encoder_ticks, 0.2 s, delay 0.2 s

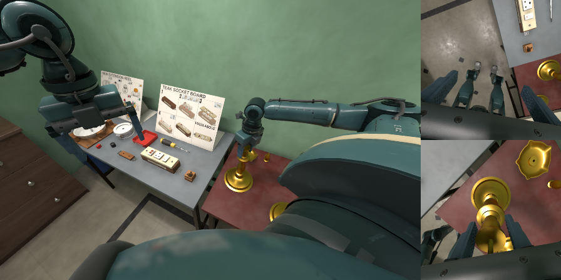R joints 47 81 -60 113 79 -80 29, 367 -395 217, 0 0 -100, 4 -100 0, 48. L joints 107 17 -86 94 -73 97 -101, 416 14 442, 0 0 -100, 0 -100 0, 110. Torso joints 480. Base. Camera 99 -45 673, 61 -40 -68, -54 -84 0
2584,2971,1361,3338,2949,1134,2378,48,3268,2242,1067,3116,1219,3157,893,110,480,0,0,2048

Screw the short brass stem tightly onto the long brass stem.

2579,2970,1366,3336,2950,1132,1776,48,3268,2242,1067,3116,1219,3157,893,110,480,0,0,2048
